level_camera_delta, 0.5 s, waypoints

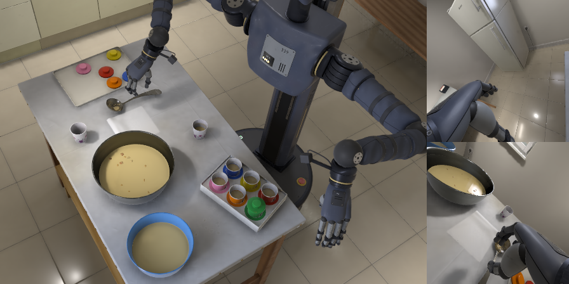R -173 1404 1272, 0 100 -1, -74 0 -67, 41, tips 15 18 125, 24 75 125, 6 75 125, -10 41 66, -22 40 59. L 387 1186 612, 0 100 0, 17 0 98, 96, tips 15 12 123, 21 -106 124, 4 -106 125, -13 -107 122, -28 -104 102. Base. Camera 1522, 6 80 59, 100 -8 0

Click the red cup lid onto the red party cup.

R377543637500522499500t500501500i500500500m500500500r500500500l500500500 L500500500 B500500500
